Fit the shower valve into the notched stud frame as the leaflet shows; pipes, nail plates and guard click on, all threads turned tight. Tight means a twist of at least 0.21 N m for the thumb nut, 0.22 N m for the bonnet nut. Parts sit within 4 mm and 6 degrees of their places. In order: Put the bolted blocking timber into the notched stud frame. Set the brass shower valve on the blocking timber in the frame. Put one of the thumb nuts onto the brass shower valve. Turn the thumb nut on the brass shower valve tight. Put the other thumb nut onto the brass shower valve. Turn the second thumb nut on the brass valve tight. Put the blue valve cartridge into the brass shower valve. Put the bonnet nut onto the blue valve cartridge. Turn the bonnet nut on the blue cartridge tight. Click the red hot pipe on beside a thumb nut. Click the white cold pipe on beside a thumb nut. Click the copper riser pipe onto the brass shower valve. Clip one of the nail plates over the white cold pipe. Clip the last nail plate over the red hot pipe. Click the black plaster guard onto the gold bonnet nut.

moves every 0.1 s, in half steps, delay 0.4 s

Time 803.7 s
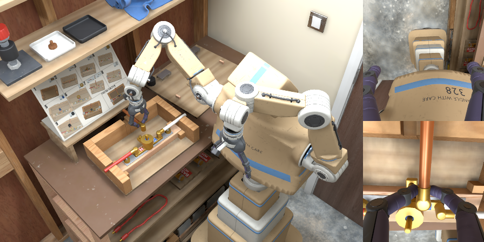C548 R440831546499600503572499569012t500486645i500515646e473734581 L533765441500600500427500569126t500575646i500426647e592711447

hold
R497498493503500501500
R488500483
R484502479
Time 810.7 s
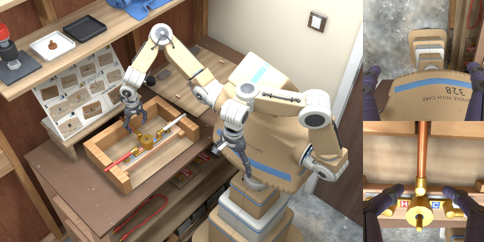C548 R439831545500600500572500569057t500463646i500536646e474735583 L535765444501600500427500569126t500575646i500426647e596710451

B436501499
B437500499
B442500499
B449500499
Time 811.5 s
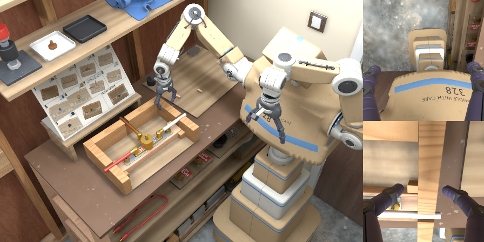C548 R473830581500600500573500569057t500463646i500536646e507735617 L569765480500600500428500569126t500575646i500426647e628711485

hold
hold
hold
hold
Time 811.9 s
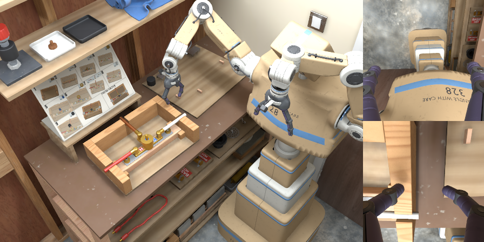C548 R478830586500600500573500569057t500463646i500536646e512735622 L574765485500600500428500569126t500575646i500426647e633711490

R500494529500514500500
R494494558500530500500
R490494570500538500500
R492492574500538500500
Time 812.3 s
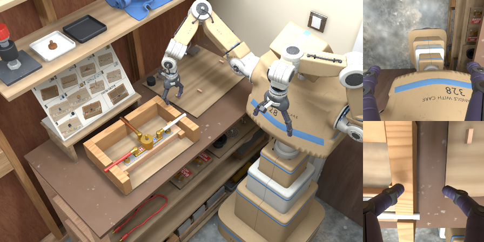C548 R478830586500600500573500569057t500463646i500536646e512735622 L574765484500600500428500569126t500575646i500426647e633711490

R492492574500538500500
R492494574501540502500
R491496572503538501500
R491496572502538499500
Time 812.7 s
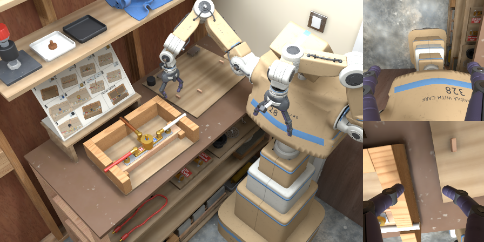C548 R475830599500600499587500549057t500463646i500536646e517737629 L573765484500600500428500569126t500575646i500426647e633711490

R491496572502538499500
R492496574501538502500
R493496571501538502500
R492496574503540501500
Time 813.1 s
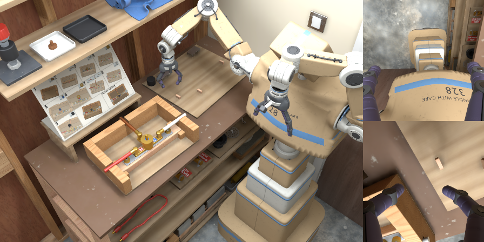C548 R472829615500600499597500522057t500463646i500536646e521738634 L574765484500600500428500569126t500575646i500426647e633711490

R491498572502538499500
R491500572502538499500
R491506572503538501500
R491512572501538502500
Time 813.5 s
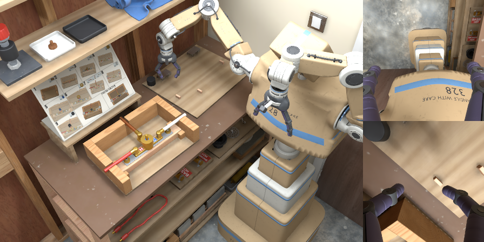C548 R470829631500600499600500493057t500463646i500536646e522739636 L574765484500600500428500569126t500575646i500426647e633711490

R491522572501538502500
R491530572503538501500
R491538572503538501500
R491542568503534501500
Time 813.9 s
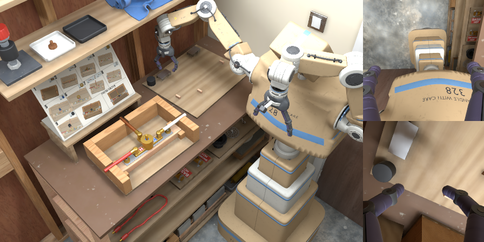C548 R467831646500600499594499466057t500463646i500536646e520743637 L573765484500600500428500569126t500575646i500426647e633711490

R495544555503528501500
R498540538501520502500
R500522520501512502500
hold
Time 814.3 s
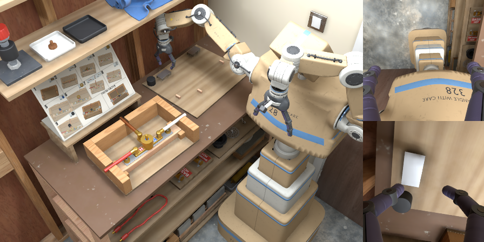C548 R464839661500600499581500442057t500463646i500536646e514753638 L573765484500600500428500569126t500575646i500426647e633711490

R504498498
hold
R504500498
R505518498
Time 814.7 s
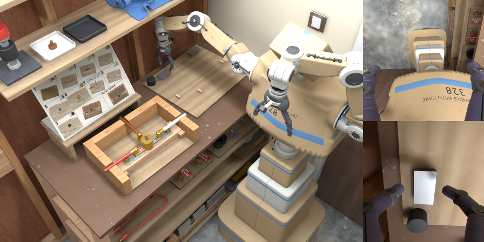C548 R463845667500600499575500434057t500463646i500536646e511759638 L573765484500600500428500569126t500575646i500426647e633710490

R507538497
R507544497500498500500
R505540498
R504524498
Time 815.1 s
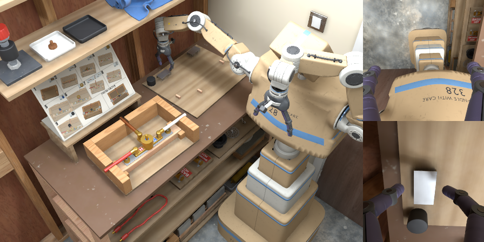C548 R464847667500600500575500434057t500463646i500536646e511760639 L573765484500600500428500569126t500575646i500426647e633710490

R504512498
R504502500
hold
hold
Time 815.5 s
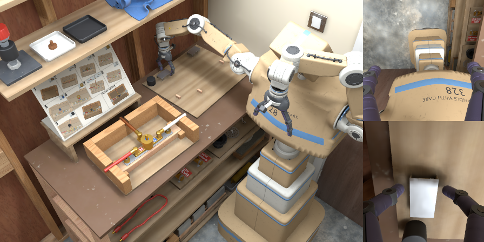C548 R464856666500600500576500435057t500463646i500536646e511764640 L573765484500600500428500569126t500575646i500426647e633711490

hold
hold
hold
R506496499
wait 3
Rt500505500i500495500
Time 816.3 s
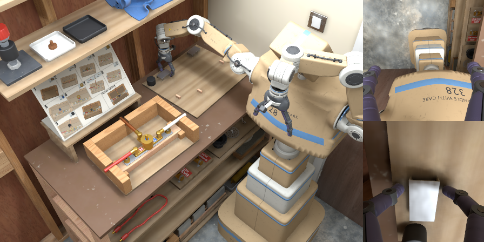C548 R464856666500600500576500435057t500463646i500536646e511765640 L573765484500600500428500569126t500575646i500426647e633711490

hold
Rt500505500
Rt500505500i500495500
Rt500505500i500495500
Rt500505500i500495500
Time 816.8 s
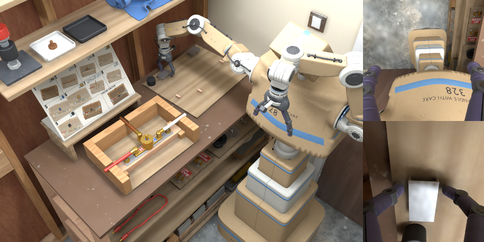C548 R464856666500600500576500435053t500465646i500535646e511765640 L573765484500600500428500569126t500575646i500426647e633711490

Rt500505500i500495500
Rt500501500i500499500
Rt500513496i500481494
Rt500526490i500463484
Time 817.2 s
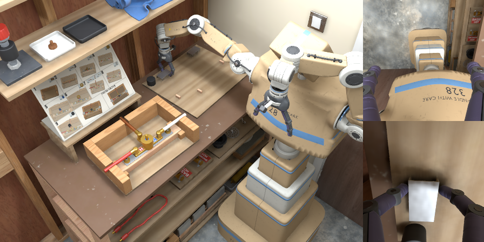C548 R464856666500600500576500435042t500471646i500529646e511765640 L573765484500600500428500569126t500575646i500426647e633711490

Rt500534484i500453474
Ri500454475
Rt500534484i500453474
hold
Rt500533485
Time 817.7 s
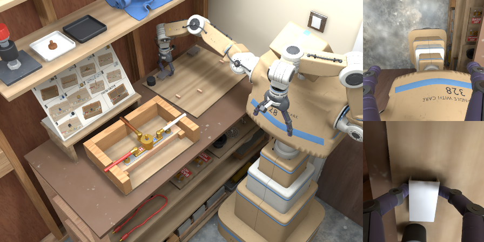C548 R464856666500600500576500435037t500473646i500527646e511765640 L573765484500600500428500569126t500575646i500426647e633711490

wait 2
R506466493500504500500
R508436483501508502500
R514420463505516506500
R518420443508524512500
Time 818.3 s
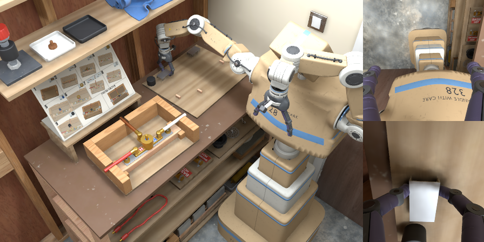C548 R464856666500600500576500435036t500474645i500527646e511765640 L573765484500600500428500569126t500575646i500426647e633710490

R521422431507530516500
R523432426506532517500
R522440424504532518500
R521446422501534517500
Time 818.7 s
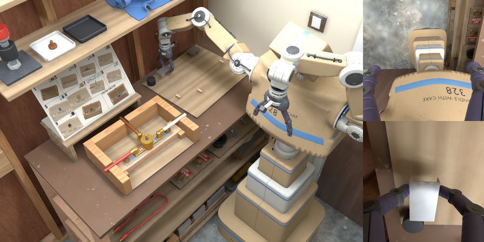C548 R466842659495600504568506427036t500474645i500527646e521753643 L574765484500600500428500569126t500575646i500426647e633710490

R522456419496536515500e525476497
R523468415492536512500e514476492
R522478413490536511500e503476488
R522486413486536508500e494482487
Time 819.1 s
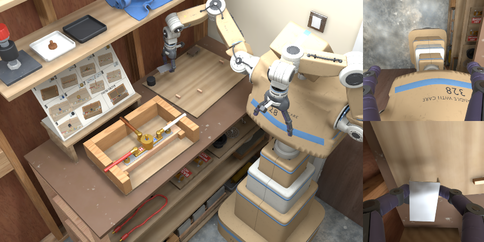C548 R470829644483598511547518413036t500474645i500527646e533747647 L574765484500600500428500569126t500575646i500426647e633711490

R516494416485536505500e482494489
R511498418485536505500e470502487
R500498419485536505500e463492477
R492496420482536504500e461488472
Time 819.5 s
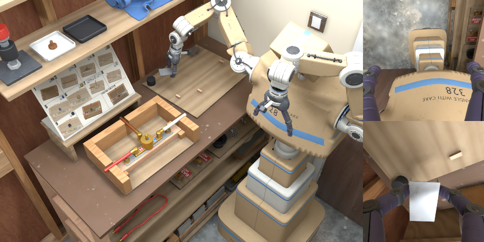C548 R474824626477597511521516403036t500474645i500527646e535741644 L573765484500600500428500569126t500575646i500426647e633711490

R489498417481536502500e454498471
R490498415483536501500
R496498414483534501500
R504498412484534499500
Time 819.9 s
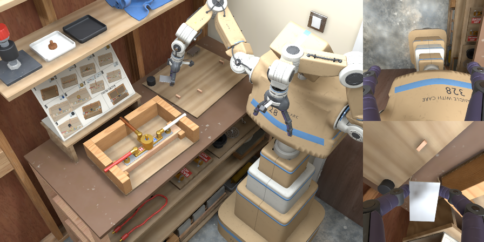C548 R474824609476597507494506400036t500474645i500527646e528739640 L573765484500600500428500569126t500575646i500426647e633711490

R515500412483534492500
R525502411486536489500
R538504414489534485500
R546506417490534483500
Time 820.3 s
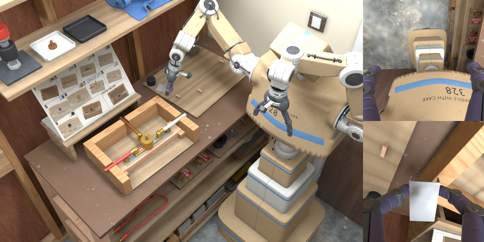C548 R473825591477597502469494405036t500474645i500527646e517740632 L573765484500600500428500569126t500575646i500426647e633711490

R549508425493534481500
R552510432496532482500
R546516446500526485500
R535520462500520487500
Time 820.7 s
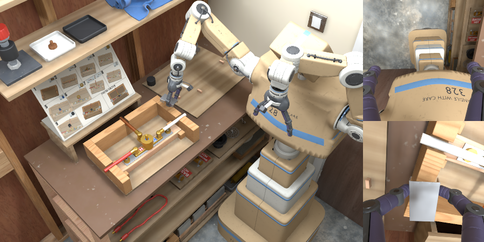C548 R480826572487599499445492417036t500474645i500527646e509738620 L573765484500600500428500569126t500575646i500426647e633711490

R519514480
R508502494
R504496500498500501500
hold
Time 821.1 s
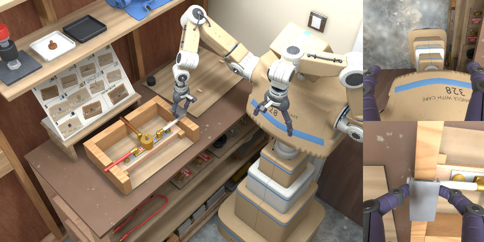C548 R489830561499600501429499429036t500474645i500527646e504735608 L574765484500600500428500569126t500575646i500426647e633711491

hold
hold
hold
R501496502
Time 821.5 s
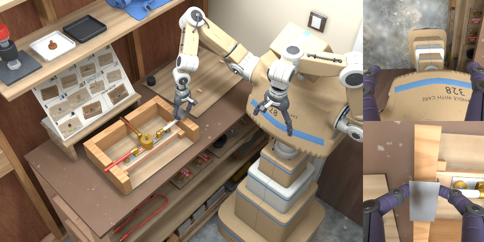C548 R490831560499600500428499430036t500474645i500527646e504736607 L574765484500600500428500569126t500575646i500426647e633711491

hold
hold
hold
R502502499502500504500
R502506499504500505500
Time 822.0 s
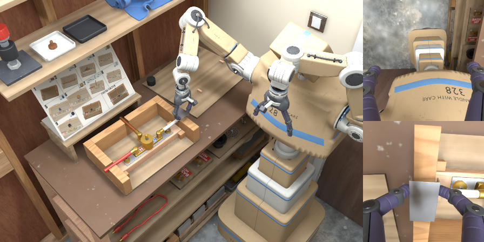C548 R490831560499600500428499430036t500474645i500527646e504736607 L573765484500600500428500569126t500575646i500426647e633711491

R504508498
R504506498
R503504501
R503502501
R503502501
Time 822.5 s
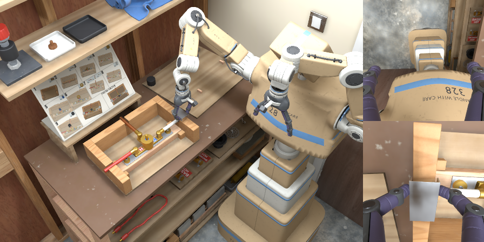C548 R489832560498600501428499430036t500474645i500527646e503736605 L573765484500600500428500569126t500575646i500426647e633711491

R502502499
R504502500
R504502500
hold
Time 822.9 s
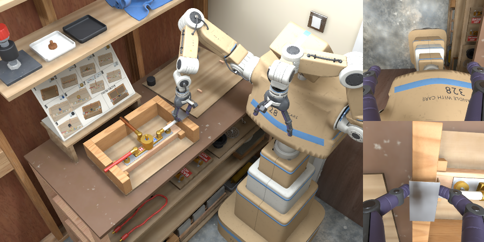C548 R489834560498600501428499430036t500474645i500527646e502736605 L573765484500600500428500569126t500575646i500426647e633711491

hold
hold
R502506499
R502516499
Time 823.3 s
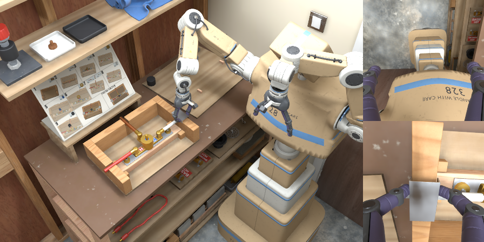C548 R490835560498600501428499430036t500474645i500527646e502737605 L573765484500600500428500569126t500575646i500426647e633711491

R503520501
R503516501
R504514500
R504518498
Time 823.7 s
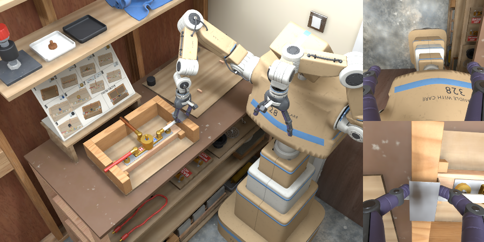C548 R489837560498600502428499430036t500474645i500527646e501738604 L574765484500600500428500569126t500575646i500426647e633711491

R502518499
R502516499
R503506501
R503498501
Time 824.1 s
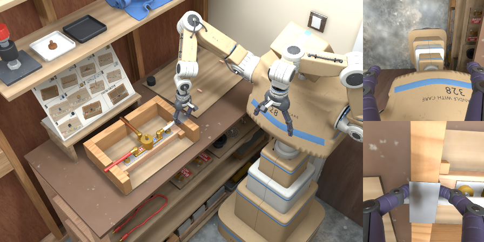C548 R489839560497600502428499430036t500474645i500527645e500738603 L574765484500600500428500569126t500575646i500426647e633711491

R504492500
R504488498
hold
L506498499
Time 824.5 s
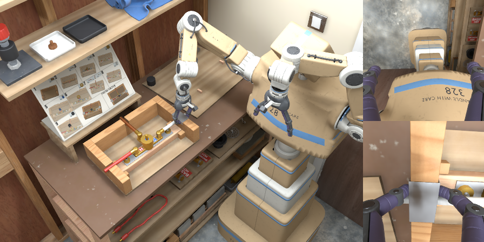C548 R489839560498600502428499430036t500474645i500526645e501738604 L573765484500600500428500569126t500575646i500426647e633711491

hold
hold
Rt500526490i500463484
Rt500509498i500486497
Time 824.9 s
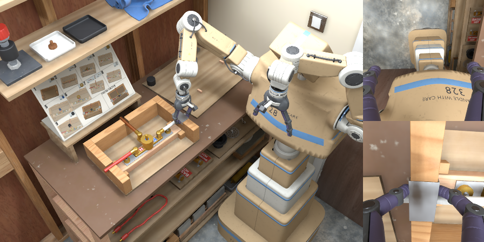C548 R489838560498600501428499430036t500474645i500526646e501738604 L573765484500600500428500569126t500575646i500426647e633711490

Rt500499500i500501500
Rt500497500i500503500
Rt500496499i500505499
Rt500494500i500507500
Rt500494500
Rt500496501
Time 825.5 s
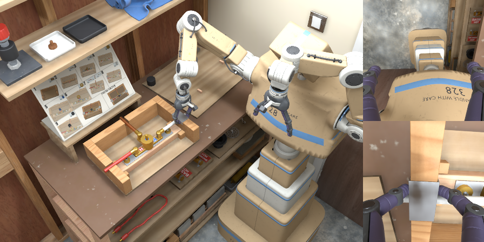C548 R489838559497600501428499430040t500471646i500528646e501738604 L573765484500600500428500569126t500575646i500426647e633711490

hold
hold
hold
hold
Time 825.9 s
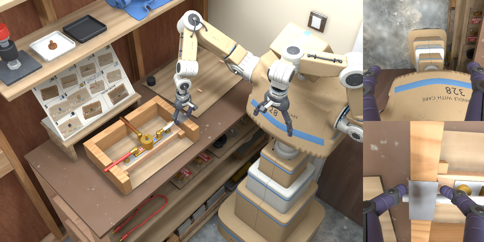C548 R489837559497600501428499430052t500465646i500534646e501738604 L573765484500600500428500569126t500575646i500426647e633711490

R503472516501504502500t500498500i500502500
R497450532503510501500
R467456544503514501500
R434472552502518499500
R419484563500520500500
R424492574501522502500
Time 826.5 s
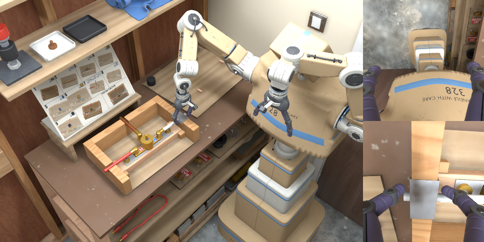C548 R489834562497600502427499432056t500463646i500536646e504736608 L573765484500600500428500569126t500575646i500426647e633711490

R434496583501520502500
R440496591500520500500
R449498596500520500500e506512523
R458498601500520500500e510502517
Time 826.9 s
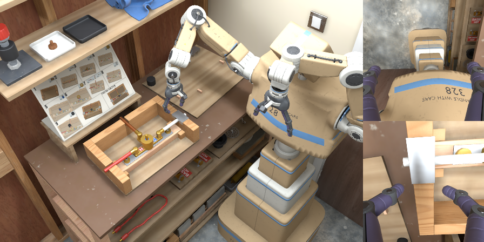C548 R476829573498600502419500442058t500462646i500536646e505739615 L573765484500600500428500569126t500575646i500426647e633711490

R468496607501520502500
R481496608501520502500
R497498609500520500500
R510496608500520500500
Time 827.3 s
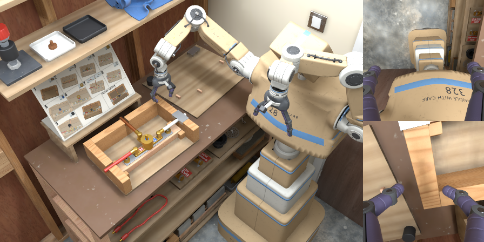C548 R463829592500600501411500454058t500462646i500537646e507742622 L573765484500600500428500569126t500575646i500426647e633711490

R522496611503520501500
R534496603503520501500
R542496602503522501500
R549496598502524499500
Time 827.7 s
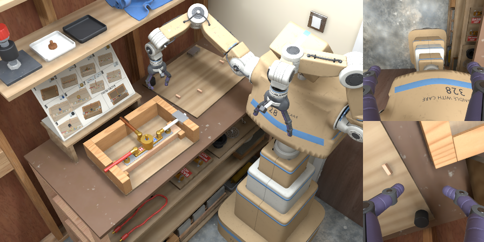C548 R459829615500600499405500468058t500462646i500537646e512744630 L573765484500600500428500569126t500575646i500426647e633711490

R556496593502524499500e546492528
R563496590502526499500
R568496586502526499500
R572496586502528499500
